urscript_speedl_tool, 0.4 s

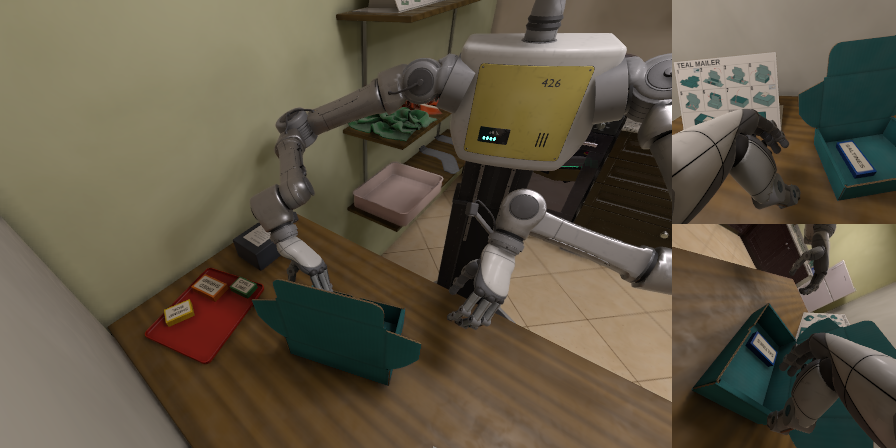R -113 613 482, -16 92 -37, 87 -4 -48, 63, tips 12 11 134, 25 91 136, 7 90 135, -11 91 132. L 215 579 421, -46 88 8, 18 0 98, 58, tips 13 -14 134, 25 -88 135, 7 -88 135, -11 -88 131. Base. Camera 1599, -4 63 77, 100 7 0

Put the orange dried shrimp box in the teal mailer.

speedl(in_tool([-0.015, -0.244, -0.004, 0.20, 0.17, 0.90]), a=5) # right
rq_move(99) # right
set_thumb([0.000, 0.000, 0.000]) # right
set_index([0.000, 0.000, 0.000]) # right
set_middle([0.000, 0.000, 0.000]) # right
set_ring([0.000, 0.000, 0.000]) # right
speedl(in_tool([0.000, 0.000, 0.000, 0.00, 0.00, 0.00]), a=5) # left
rq_move(114) # left
set_thumb([0.000, 0.000, 0.000]) # left
set_index([0.000, 0.000, 0.000]) # left
set_middle([0.000, 0.000, 0.000]) # left
set_ring([0.000, 0.000, 0.000]) # left
set_base([0.000, 0.000, 0.000])
